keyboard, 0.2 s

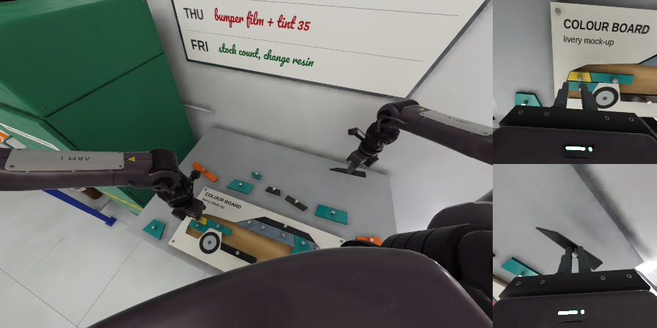R 445 580 413, 0 100 0, 87 0 49, 11. L -190 588 217, 0 100 0, 92 0 -40, 24. Base. Camera 646, 0 79 61, 100 0 0

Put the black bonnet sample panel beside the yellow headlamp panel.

R> a53 r4 s19 e1 x11 L> a18 r4 s3
